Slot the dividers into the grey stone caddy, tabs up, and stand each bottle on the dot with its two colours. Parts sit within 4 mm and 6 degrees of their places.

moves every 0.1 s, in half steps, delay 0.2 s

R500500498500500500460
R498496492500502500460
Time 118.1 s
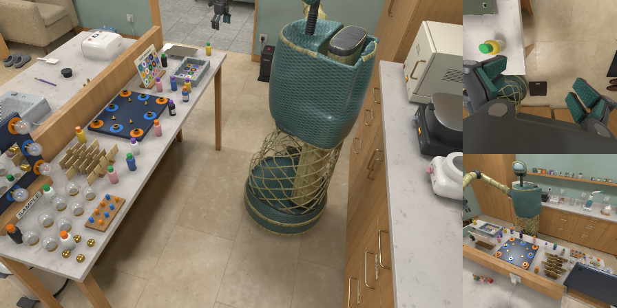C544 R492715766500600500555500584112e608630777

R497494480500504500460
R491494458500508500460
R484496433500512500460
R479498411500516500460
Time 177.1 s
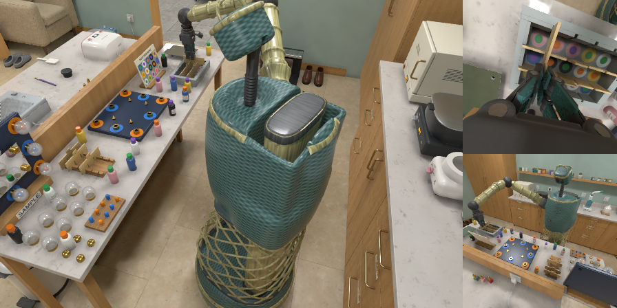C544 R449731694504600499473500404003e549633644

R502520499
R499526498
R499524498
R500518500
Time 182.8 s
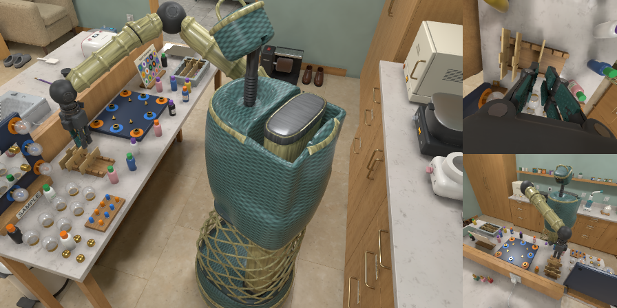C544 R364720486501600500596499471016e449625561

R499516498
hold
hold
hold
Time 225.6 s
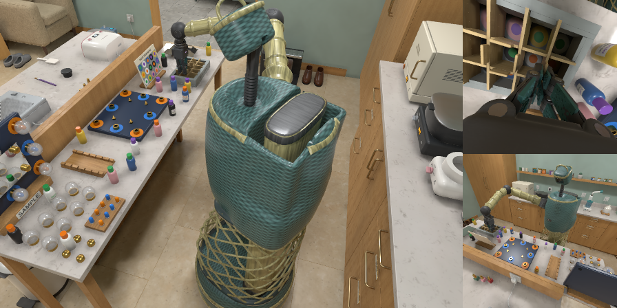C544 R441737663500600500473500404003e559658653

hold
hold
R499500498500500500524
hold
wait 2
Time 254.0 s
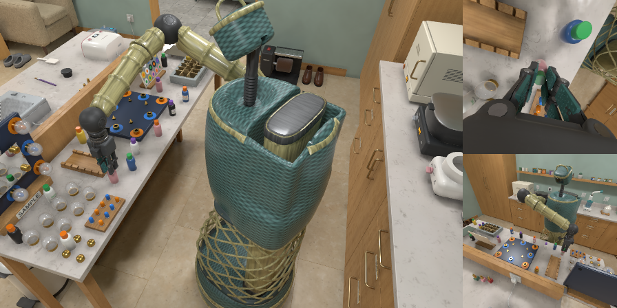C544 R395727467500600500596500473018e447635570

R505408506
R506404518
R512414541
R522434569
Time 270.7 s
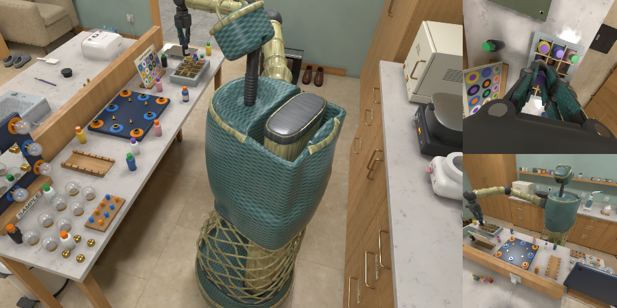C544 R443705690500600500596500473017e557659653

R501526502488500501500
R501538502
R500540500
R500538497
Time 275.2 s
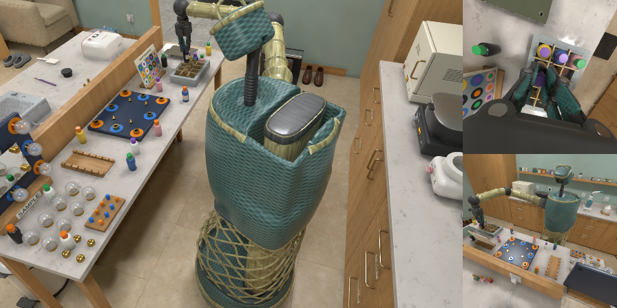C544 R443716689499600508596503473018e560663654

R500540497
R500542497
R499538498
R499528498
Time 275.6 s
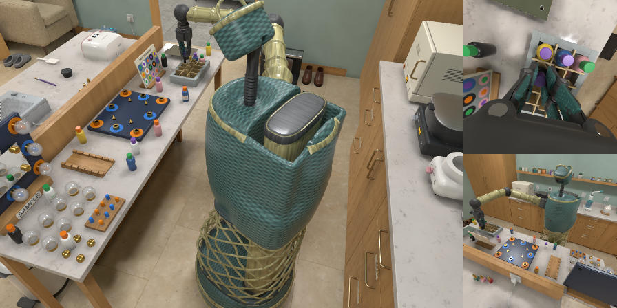C544 R443725689500600508596502473018e560665655

R499516498
hold
hold
R500502500500500500512
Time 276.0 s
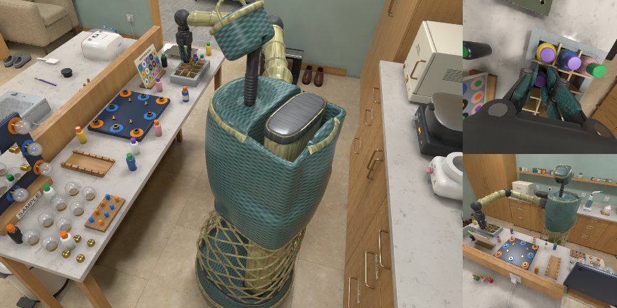C544 R443729689499600508596503473018e560667655

hold
hold
hold
R500486497
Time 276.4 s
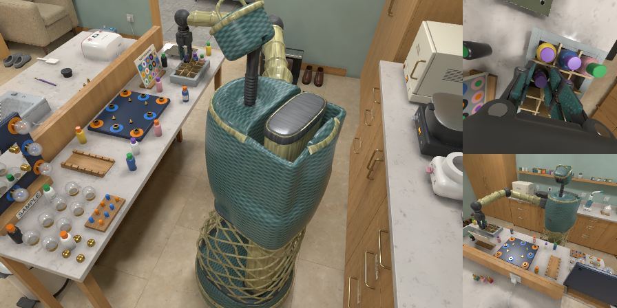C544 R443729689499600508596503473030e560667655

R500462497
R498442491e503488498
R497438480
R495454461
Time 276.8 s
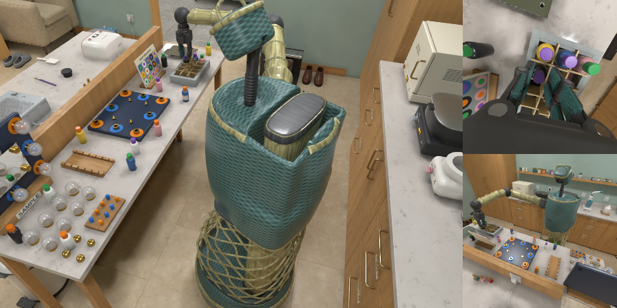C544 R443722689499600508596503473030e560665655

R493478437
R490494413497500500500
R488498397
R487498390
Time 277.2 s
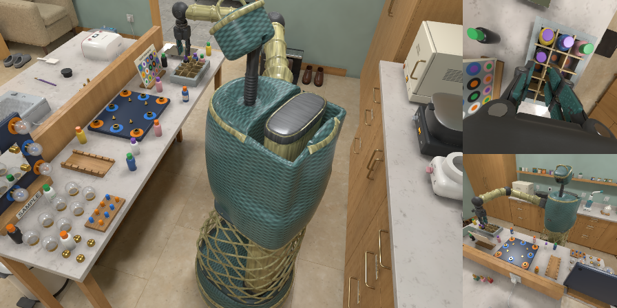C544 R441716676499600507596503473030e561662654

R488500387497500500500
R488500387e487498500
R486500386
R488500387497500500500
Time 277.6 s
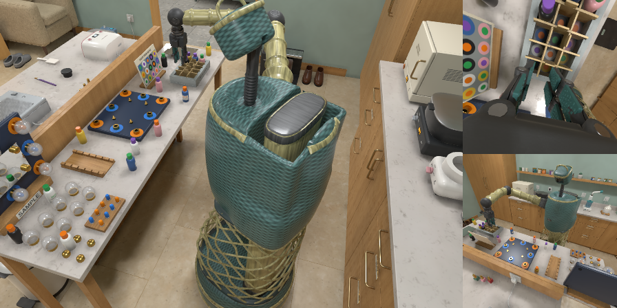C544 R439716653499600507596503473030e560660654

R486498386
R486500386496500498500
R486500386
R486500389496500501500
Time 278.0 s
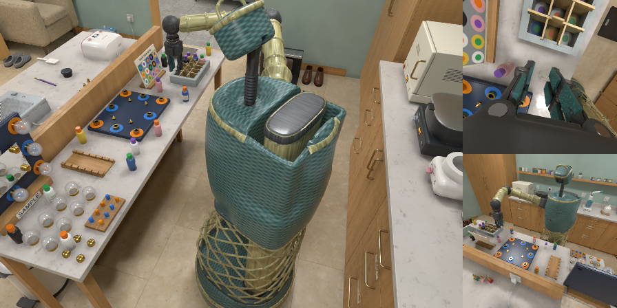C544 R436716629500600506596502473030e554657653

R488500387e457488493
R488500387497500500500e448488492
R486500389e443484489
R486500389497500500500e442482487
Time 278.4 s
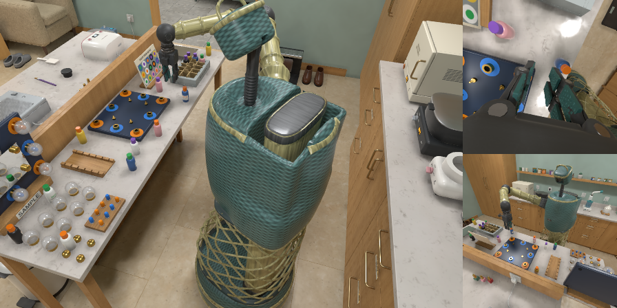C544 R434716605499600504596502473030e544654651

R488498387496500501500
R488498387
R488500387497500500500
R486500386496500498500
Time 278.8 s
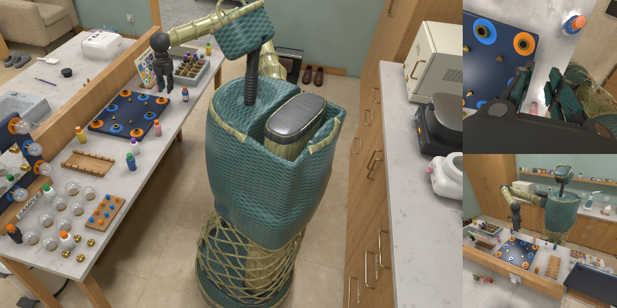C544 R431716581499600503596502473030e530649648

R488500387e420484469
R487500393
R488500397496500501500
R489502409
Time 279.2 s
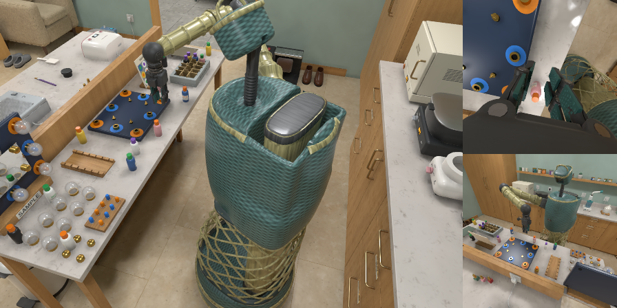C544 R429716558500600502596500473030e513644641

R491510428
R494516451
R496516472
R497512487
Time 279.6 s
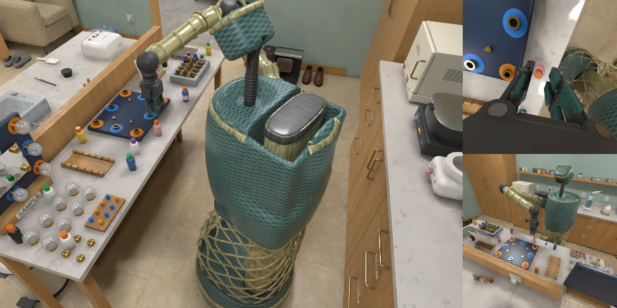C544 R427718542500600501596500473030e501641634

R499508496
R500504500
hold
hold
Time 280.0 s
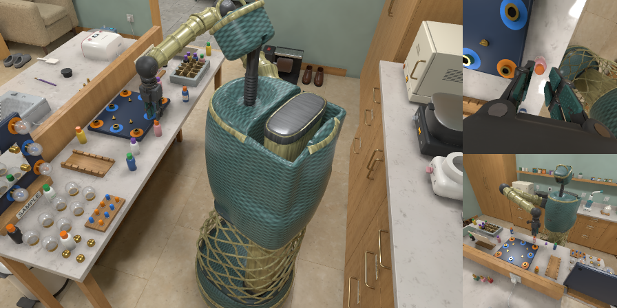C544 R427720540500600500596500473030e500642634

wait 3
R498500501
hold
hold
R500500500
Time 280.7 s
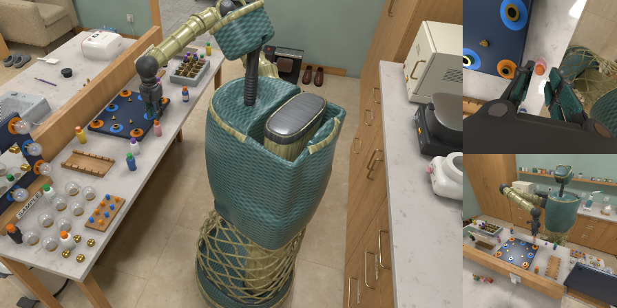C544 R427720540500600500596500473030e500642634

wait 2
R500512500
R501526502499498498500
R501538502e491524505
R500542500500500500500e488526504
R499534498
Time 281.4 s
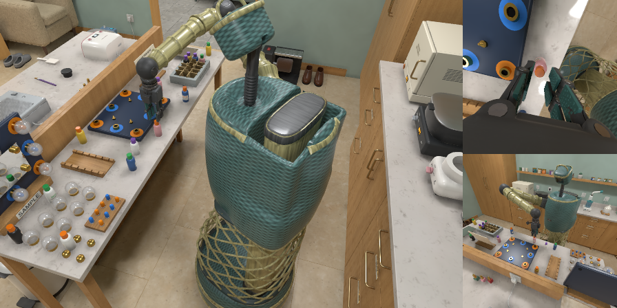C544 R427724541500600500597500474030e499645634

R500520497
R502510499
hold
hold
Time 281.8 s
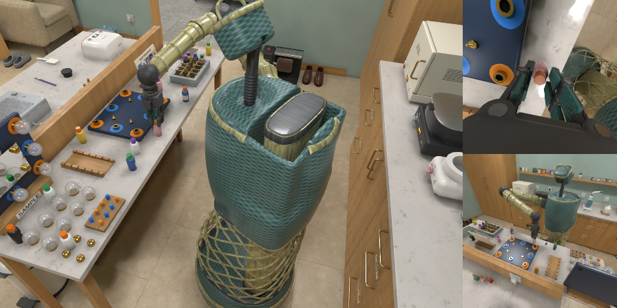C544 R427730541500600500596500474030e497648635

hold
R500500500500500500482
hold
hold
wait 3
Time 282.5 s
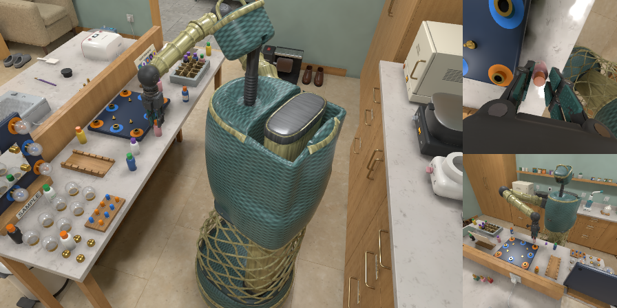C544 R427731541500600500596500474025e498648635

hold
hold
R499488498500500500493
R499468498500500500504
R500442500
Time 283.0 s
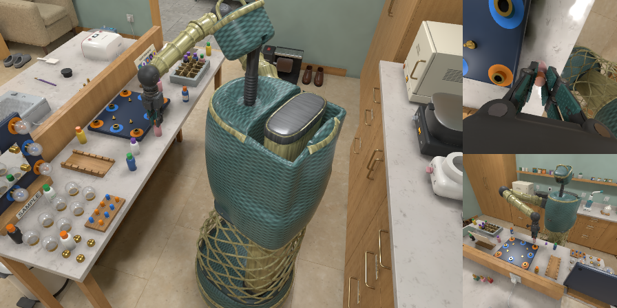C544 R427730541500600500596500474018e498647635

R502418499
R502406506e525464496
R504404515
R509416537
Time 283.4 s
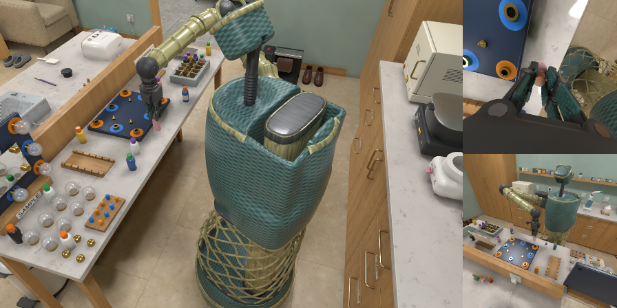C544 R427717541500600500596500474018e502640634

R514432560
R520456581
R524482598
R527498606
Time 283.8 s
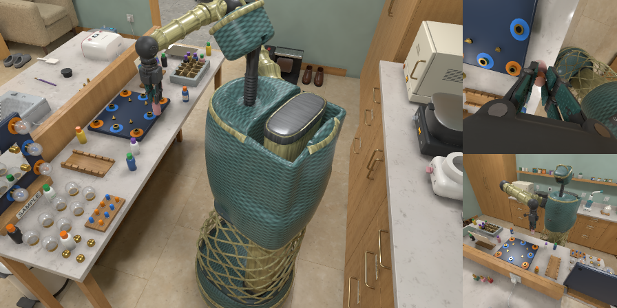C544 R429700550500600500596500474018e515636638

R527500606e583534537
R527500606e579534532
R526500607e578532528
R526500607e576530522
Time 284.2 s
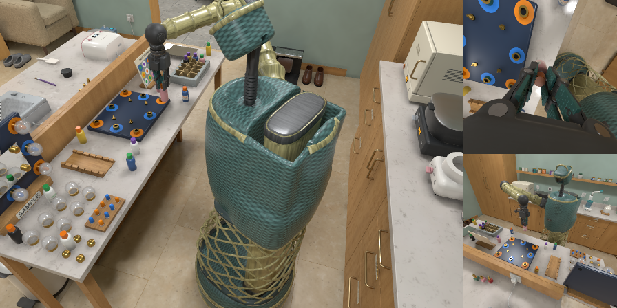C544 R435699573500600499596500474018e534643646

R527500606e573530519
R526500604
R525500605
R526500607
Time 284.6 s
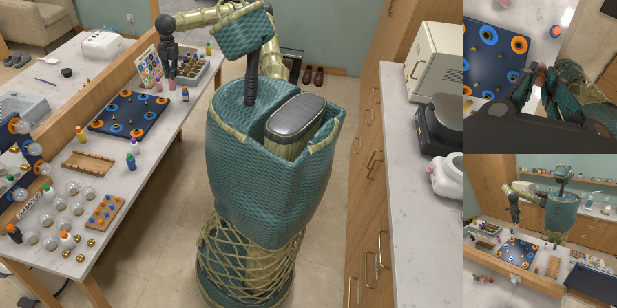C544 R441699596500600499596500474018e550650651

R526500607
R527500606
R525500605e548528506
R525500605
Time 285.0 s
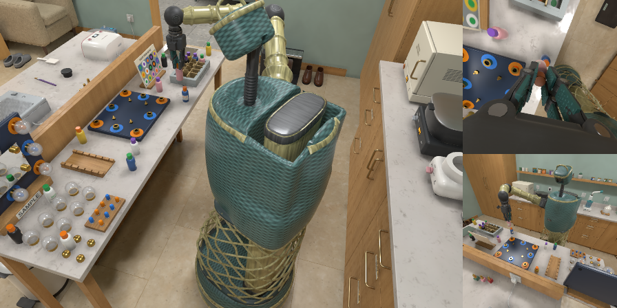C544 R446699619500600499596500474018e563655652

R525500605
R525498605
R526498604
R526500604
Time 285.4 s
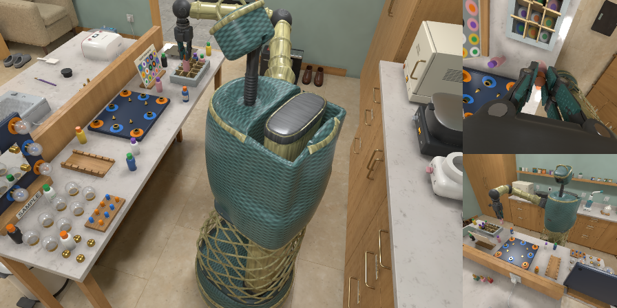C544 R452699642500600499596500474018e572659653

R526498607
R523498604e516512500
R523498597e507514502
R519502585
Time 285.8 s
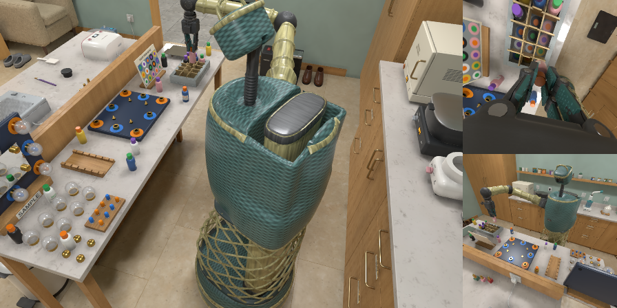C544 R458699665500600499596500474018e576662653

R515508567
R508516545
R504520525503500500500
R501520512
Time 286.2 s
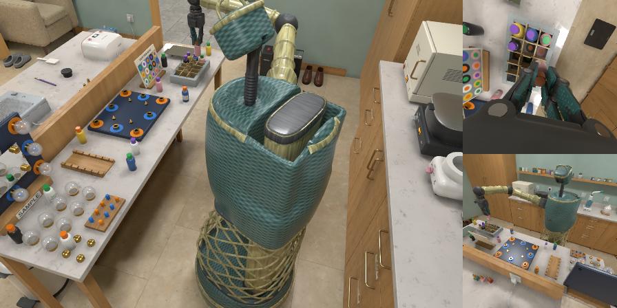C544 R463701682500600499596500474018e577664653

R500516503
R499510498
R498504497
hold
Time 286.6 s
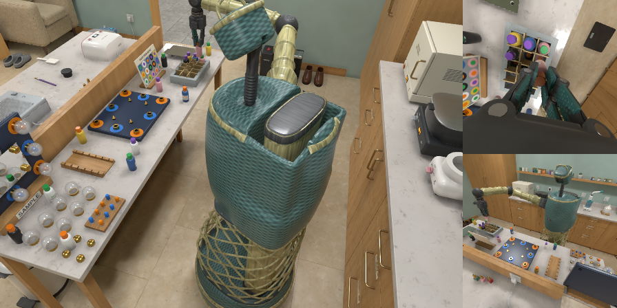C544 R463705685500600500596500474018e578665653

hold
hold
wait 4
R500512497
R500528497
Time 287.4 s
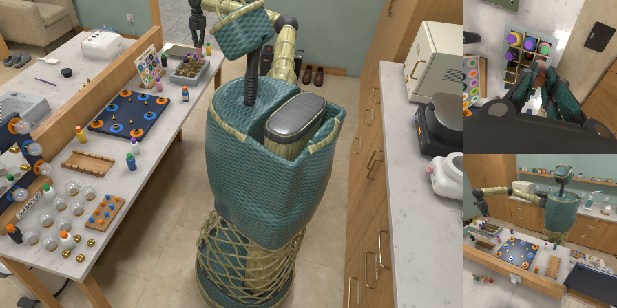C544 R463705685500600500596500474018e578665653

R502538499
R502540499
R500540497
R499538498
